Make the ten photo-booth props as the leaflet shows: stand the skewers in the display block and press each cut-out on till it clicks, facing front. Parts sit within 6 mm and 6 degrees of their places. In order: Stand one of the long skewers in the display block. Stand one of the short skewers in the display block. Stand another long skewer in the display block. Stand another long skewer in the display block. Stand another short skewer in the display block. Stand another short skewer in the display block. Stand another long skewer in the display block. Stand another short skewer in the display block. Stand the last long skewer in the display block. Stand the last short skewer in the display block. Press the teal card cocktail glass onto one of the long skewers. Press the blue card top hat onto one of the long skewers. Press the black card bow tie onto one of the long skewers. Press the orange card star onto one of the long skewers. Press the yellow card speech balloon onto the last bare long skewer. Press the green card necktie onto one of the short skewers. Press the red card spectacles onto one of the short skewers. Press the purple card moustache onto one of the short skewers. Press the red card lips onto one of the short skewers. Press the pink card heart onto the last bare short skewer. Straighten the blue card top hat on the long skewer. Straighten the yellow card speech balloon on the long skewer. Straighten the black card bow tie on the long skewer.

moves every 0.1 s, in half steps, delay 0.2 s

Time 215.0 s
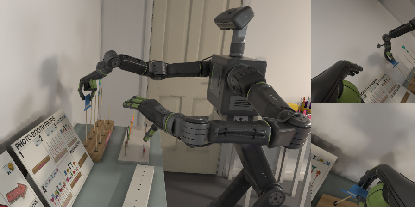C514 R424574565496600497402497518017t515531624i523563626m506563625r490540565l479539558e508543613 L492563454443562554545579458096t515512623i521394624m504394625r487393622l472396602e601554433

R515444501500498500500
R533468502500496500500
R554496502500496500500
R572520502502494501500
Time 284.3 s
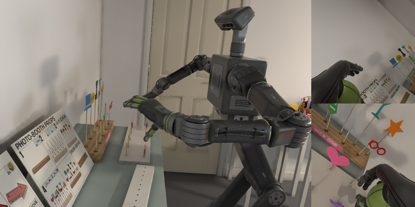C514 R491618671493600501400493499017t515530624i524563625m506562625r490540566l479539560e580534698 L492563454443562554545579458096t515512623i521394624m504394625r487393622l472396602e601554433

R511512501
hold
hold
hold
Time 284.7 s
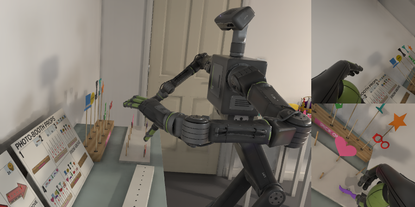C514 R498624671494600500400494499017t515530624i524563625m506562625r490540566l479539560e581532698 L492563454443562554545579458096t515512623i521394624m504394625r487393622l472396602e601554433

hold
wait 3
R496514498500496500500
R494530499499494502500
R497540501
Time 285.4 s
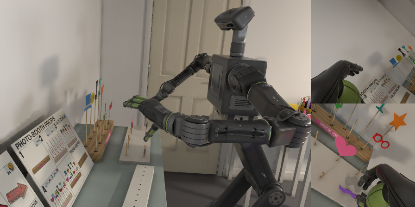C514 R498624671494600500400494499017t515530624i524563625m506562625r490540566l479539560e581532698 L492563454443562554545579458096t515512623i521394624m504394625r487393622l472396602e601554433

R500542500500498500500
R502536501
R502526501
R500512500
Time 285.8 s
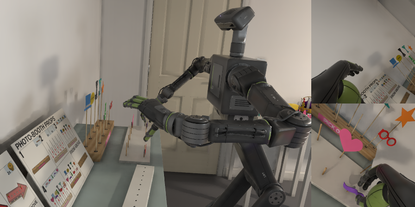C514 R497633671494600499400494496017t515530624i524563625m506562625r490540566l479539560e579538698 L492563454443562554545579458096t515512623i521394624m504394625r487393622l472396602e601554433

R501502498
R502498501
hold
hold
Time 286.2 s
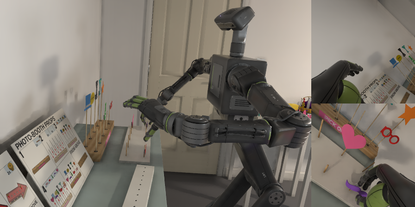C514 R497636671494600500400494496017t515530624i524563625m506562625r490540566l479539560e578541697 L492563454443562554545579458096t515512623i521394624m504394625r487393622l472396602e601554433

hold
Rt500504500i500495500m500495500
hold
Rt500504500i500494500
Rt500504500i500494500m500495500
Rt500504500i500494500m500495500
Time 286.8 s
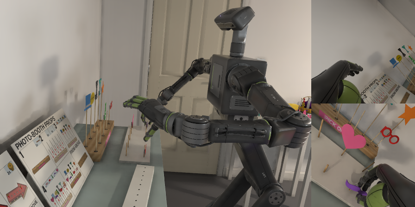C514 R497636671494600500400494496011t515533624i524560626m506559625r490540566l479539560e578540697 L492563454443562554545579458096t515512623i521394624m504394625r487393622l472396602e601554433

Ri499493499
Rt500504500m500496500
Rt500504500
Rt500503499m500499499
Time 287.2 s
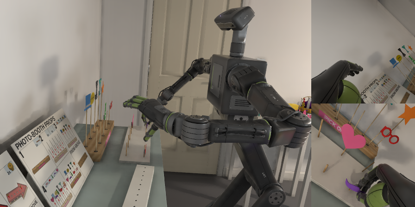C514 R497636671494600500400494496001t515537624i524553626m506553625r490540566l479539560e578540697 L492563454443562554545579458096t515512623i521394624m504394625r487393622l472396602e601554433

Rt501509497i499494498m500497498r500501498l500501498
Rt501511495i498493497m500496497r500500497l501500497
Rt501510496l501500497
R501496498t501510496i498492497m500495497r500500497l501501497
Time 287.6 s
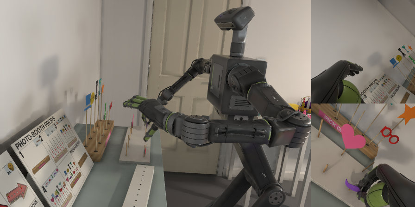C514 R497636671494600500400494496000t515539624i524552626m506552625r490540565l478539559e578540697 L492563454443562554545579458096t515512623i521394624m504394625r487393622l472396602e601554433

R501480498m500495498r500500497l501500497
R502458496l500500498
R502438483i498493498r500500497l500500498
R503428465m499496498l500500498
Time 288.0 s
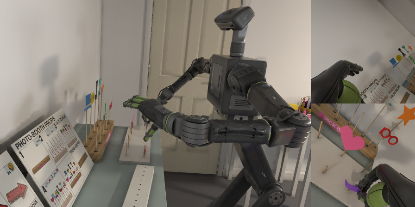C514 R497633671494600500400493496000t515539624i524551625m507551624r490540561l479540555e578539697 L492563454443562554545579458096t515512623i521394624m504394625r487393622l472396602e601554433

R490430442500502500500i499494498r500501497l500501498
R476436426t501512496i499494497l500501498
R466446416499502502500t501511497
R458452414499502502500t501513496m499494498r500501499l500501499
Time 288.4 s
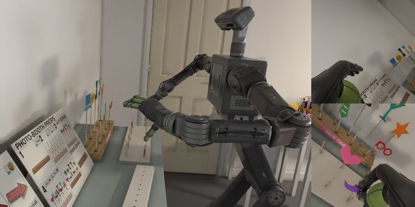C514 R496620664493600500400493497000t515539624i524551626m506551625r490540559l479540553e580533698 L492563454443562554545579458096t515512623i521394624m504394625r487393622l472396602e601554433

R453458414500502500500t501511496i498495498m499495497l500501499e441564484
R451460414500502500500r499501499
R447462413499502502500m500495497r499501499
R447468413499504502500
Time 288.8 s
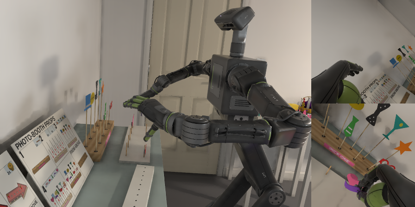C514 R486608642493600500400493499000t515539624i524551625m506552625r490541557l478542551e571545696 L492563454443562554545579458096t515512623i521394624m504394625r487393622l472396602e601554433

R446468414r500501499
R445468416
R443470415500502500500
R442474417
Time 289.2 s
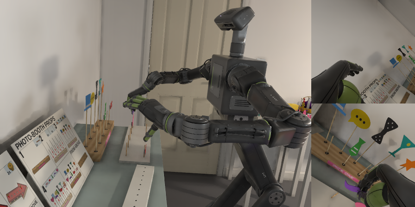C514 R474601623492600499400492501000t515539624i524551625m506552625r490542556l478542551e553558686 L492563454443562554545579458096t515512623i521394624m504394625r487393622l472396602e601554433

R440474418501502503500e420514421
R439474419501504503500e425502419
R436474420i498493498e430496415
R434476424499502502500t502513495i498493497m500494497e437492414
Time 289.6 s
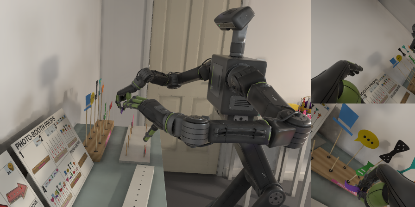C514 R462596607492600500400492502000t515539624i524551625m506552625r490543556l478542551e534564670 L492563454443562554545579458096t515512623i521394624m504394625r487393622l472396602e601554433

R437480432498502504500t502515495i498492497m499493497
R439482445t502516494
R450486466
R464490487499502502500i498491496m500493496
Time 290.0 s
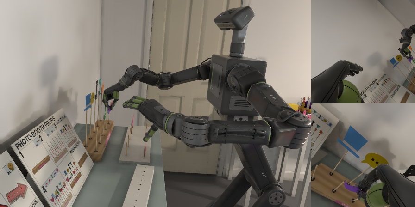C514 R446591588492600500400492504000t515540624i523551625m506552625r490543556l478542551e520563651 L492563453443562554545579458096t515512623i521394624m504394625r487393622l472396602e601554433

R482496499
Rt502510497i499494498m500495498
hold
hold
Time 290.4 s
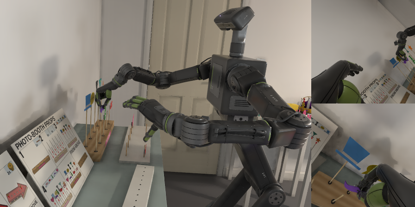C514 R439589584492600500400492505000t515540624i524551625m506552625r490543556l478542551e516561643 L492563453443562554545579458096t515512623i521394624m504394625r487393622l472396602e601554433

Rt501511496m500495497
hold
R503498504
R504498505
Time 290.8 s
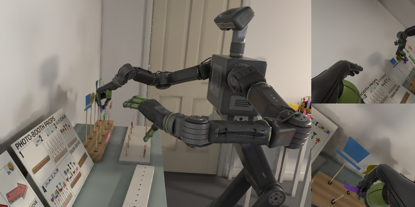C514 R439589584491600499401491505000t515539624i524550626m506552625r490543556l478542551e516561643 L492563454443562554545579458096t515512623i521394624m504394625r487393622l472396602e601554433

hold
hold
hold
R504510502499502502500
R505524503500502504500
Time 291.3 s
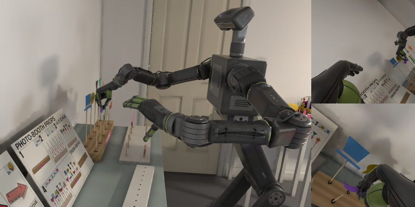C514 R439589584491600499401491505000t516539624i524550626m506552625r490543556l478542551e516561643 L492563454443562554545579458096t515512623i521394624m504394625r487393622l472396602e601554433

R505532503500502504500
R505532503498502504500
R504528502499502502500
R504522502
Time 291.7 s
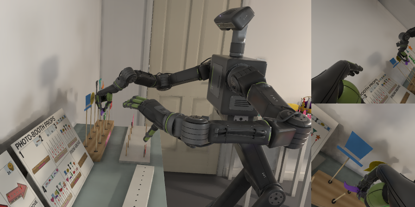C514 R440594585489599499401489506000t516539624i524550626m506552625r490543556l478542551e517564644 L492563454443562554545579458096t515512623i521394624m504394625r487393622l472396602e601554433

R502510501
hold
hold
hold
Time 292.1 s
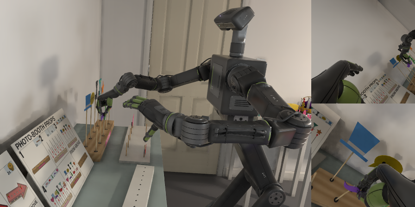C514 R440599584488599499401488507000t516539624i524550626m506552625r490543556l478542551e519566644 L492563454443562554545579458096t515512623i521394624m504394625r487393622l472396602e601554433

hold
R501504503
R501512503
R502516501
R502516501
R504516502t502511496e502502501
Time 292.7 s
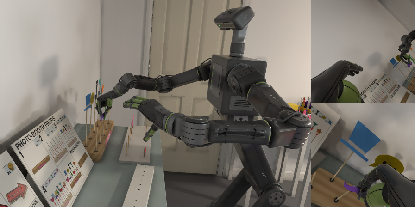C514 R440600585488599499401488507000t516539624i524550626m506552625r490543556l478542551e519567643 L492563454443562554545579458096t515512623i521394624m504394625r487393622l472396602e601554433

R504514502
R501506503
hold
hold
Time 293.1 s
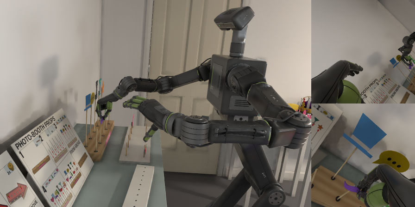C514 R440604584488599499401488507000t516539624i524551626m506552625r490543556l478542551e519568644 L492563454443562554545579458096t515512623i521394624m504394625r487393622l472396602e601554433

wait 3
R503502504
R503508504
R501510503
R501510503
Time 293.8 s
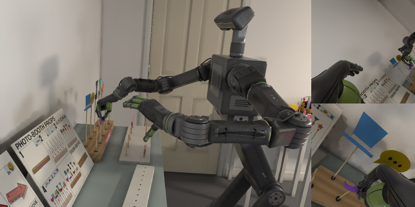C514 R440605585488599499401488507000t516539624i524551626m506552625r490543556l478542551e519568643 L492563454443562554545579458096t515512623i521394624m504394625r487393622l472396602e601554433

R501510503
R501510503
R503506504
R502498501t503513495i497493497m499494497
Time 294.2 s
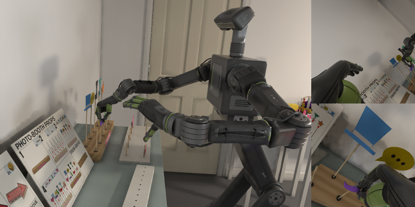C514 R439607585488599499401488507000t516539624i524551626m506552625r490543556l478542551e520569643 L492563454443562554545579458096t515512623i521394624m504394625r487393622l472396602e601554433

R502498501t503514495
hold
hold
hold
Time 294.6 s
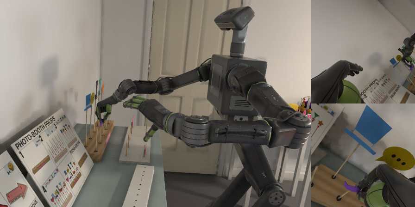C514 R439607585488599499401488507000t516539624i524551626m506552625r490543556l478542551e520569643 L492563454443562554545579458096t515512623i521394624m504394625r487393622l472396602e601554433

hold
R503496504503496499500t502511496i499494497m500496498
R501494503505492496500
R499494502506492494500
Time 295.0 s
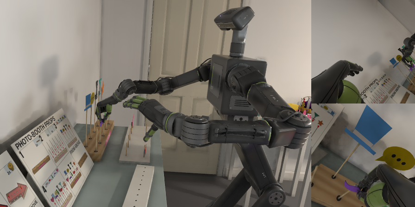C514 R439607585488599499401488507000t516539624i523551626m506552625r490543556l478542551e520569643 L492563454443562554545579458096t515512623i521394624m504394625r487393622l472396602e601554433

R499496502506492494500m500495498
hold
hold
R503500504
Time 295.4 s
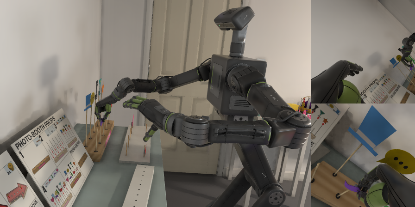C514 R439607585492600503400492501000t516539624i524551625m506552625r490543556l478542551e519567642 L492563453443562554545579458096t515512623i521394624m504394625r487393622l472396602e601554433

R503502504
hold
R502500501
hold
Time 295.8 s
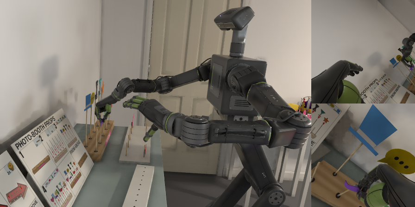C514 R439607585492600503400492500000t516539624i524551625m507552625r490543556l478542551e519567643 L492563454443562554545579458096t515512623i521394624m504394625r487393622l472396602e601554433

hold
Rt501508498i498495499m499496498
Rt500503499i499498499m500499499
Rt500499500i500501500m500501500
Rt500497500i501504500m500503500
Rt500495500i501506500m500505500
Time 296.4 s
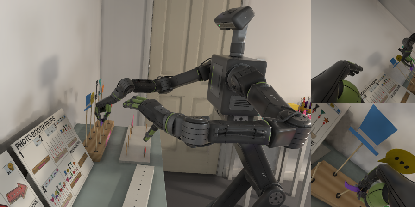C514 R439607585492600503400492500000t516539624i524551626m506552625r490543556l478542551e519568642 L492563454443562554545579458096t515512623i521394624m504394625r487393622l472396602e601554433

Rt500491500i501513500m500511500r500500503l500498504
Rt500495500i500509500m500508500r500499504l500499503
Ri499505500r500498507l501498506
R501494503r500499504
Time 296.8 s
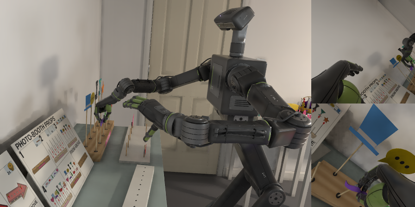C514 R439608585492600503400492501009t515534624i525558625m506558625r490543556l478541552e519568642 L492563454443562554545579458096t515512623i521394624m504394625r487393622l472396602e601554433

R501480503r500500504l500500503
R504464502r500500502l500500502
R512452499r500500502
R522452493r500500502
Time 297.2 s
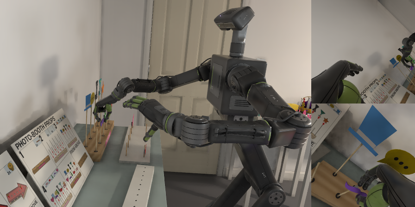C514 R439606585492600503400492500017t515531624i524563625m506563625r490541563l479539557e519567642 L492563454443562554545579458096t515512623i521394624m504394625r487393622l472396602e601554433

R541472488r500500502l501500501
R560496482r500499501
R576514477498498499500r500499501e514518512
R588522472e515522510
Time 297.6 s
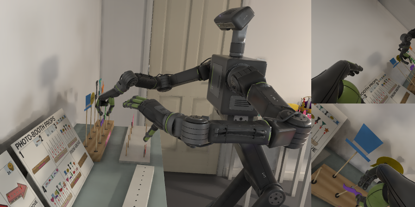C514 R444598583492600503400492500017t515531624i524563625m506563625r490541565l479539559e518565644 L492563454443562554545579458096t515512623i521394624m504394625r487393622l472396602e601554433

R591530470
R594534469499500497500
R591534470
R591536470498498499500
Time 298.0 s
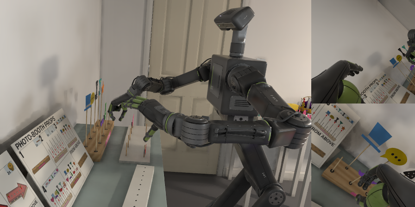C514 R459602578492600502400492500017t515531624i524563625m506563625r490540566l479539559e522571647 L492563454443562554545579458096t515512623i521394624m504394625r487393622l472396602e601554433

R591538470498498499500e520532488
R590538471e517532484
R580534473e517532482
R571532477499500497500
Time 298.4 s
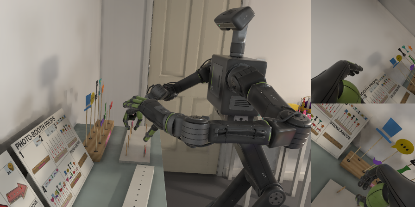C514 R482611570493600501400493499017t515531624i524563625m506563625r490540566l479539559e527579645 L492563454443562554545579458096t515512623i521394624m504394625r487393622l472396602e601554433

R554524484
R535516489
R515506497
R506500501500498500500
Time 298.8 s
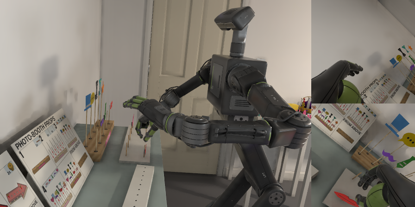C514 R497618565494600500400494499017t515531624i524563625m506563625r490540566l479539559e531585642 L492563453443562554545579458096t515512623i521394624m504394625r487393622l472396602e601554433

hold
hold
R502514501
R500530500
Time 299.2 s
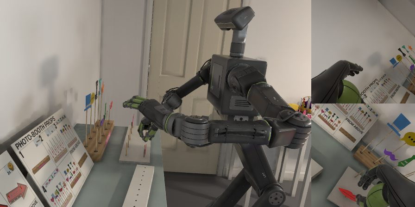C514 R499619564493600500400493499017t515531624i524563625m506563625r490540566l479539559e531586641 L492563454443562554545579458096t515512623i521394624m504394625r487393622l472396602e601554433

R500540500
R499542502
R501536503
R504526502
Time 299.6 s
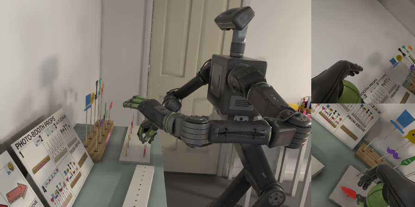C514 R499625564494600500400494499017t515531624i524563625m506563625r490540566l479539559e533588641 L492563454443562554545579458096t515512623i521394624m504394625r487393622l472396602e601554433

R504514502e501500503
hold
hold
R501498503
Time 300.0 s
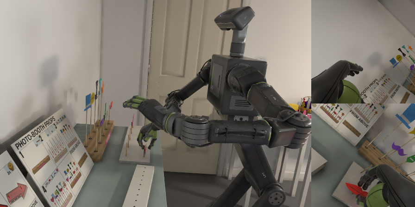C514 R499631564494600500400494498017t515531624i524563625m506563625r490540566l479539559e535589642 L492563454443562554545579458096t515512623i521394624m504394625r487393622l472396602e601554433

Rt500504500i500495500m500495500
hold
Ri500495500m500495500
Rt499504500i500495500m500495500
Ri500495500m500495500
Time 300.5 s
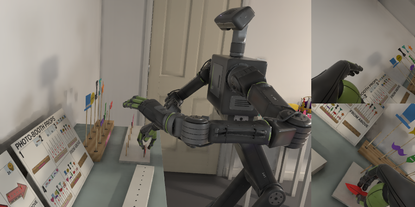C514 R498631564494600500400494499011t516534624i524559625m506559625r490540566l479539559e535589642 L492563454443562554545579458096t515512623i521394624m504394625r487393622l472396602e601554433

Rt500504500i500495500m500495500
Rt500504500i500495500m500495500
Rt500504500i500499499m500500499
Rt500504500i499500499m500501499
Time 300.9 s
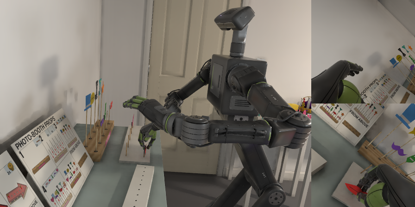C514 R498631564494600500400494499002t515538624i524554626m506554626r490540566l479539559e535589642 L492563454443562554545579458096t515512623i521394624m504394625r487393622l472396602e601554433

Rt500504498i499496498m500496498r500500499
Rt501507497i498493498m499492497r500500497l500500498
Rt501511495i498490497m499490496
Ri498492498m499492497r500500497l501500497
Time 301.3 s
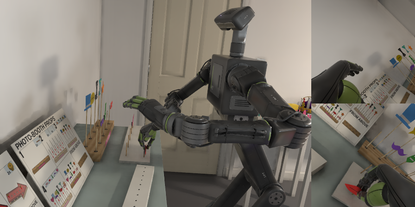C514 R498631564494600500400494499000t515540624i524554625m507555625r490540566l479539559e535589642 L492563454443562554545579458096t515512623i521394624m504394625r487393622l472396602e601554433

R502494501t502512496i499494498m499494497r500500497
R502480501r500500497l501500498
R500462504r500500497l500500498
R487450520
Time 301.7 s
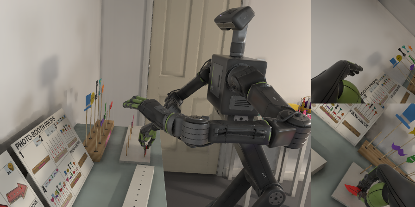C514 R498631564494600500400494499000t515540624i524551626m506552625r490540562l479539556e535589642 L492563454443562554545579458096t515512623i521394624m504394625r487393622l472396602e601554433

R468446539r500501497l500500498
R452448556497502501500
R443452567r500501498l500501498e490456556
R441456573
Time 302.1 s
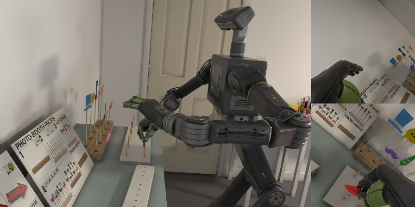C514 R495622568493600500400493499000t515539624i524551625m505552625r490540559l479539554e533585645 L492563453443562554545579458096t515512623i521394624m504394625r487393622l472396602e601554433

R441456573r499501498
R441456573
R438458573499502502500r500501499l500501499
R438460573
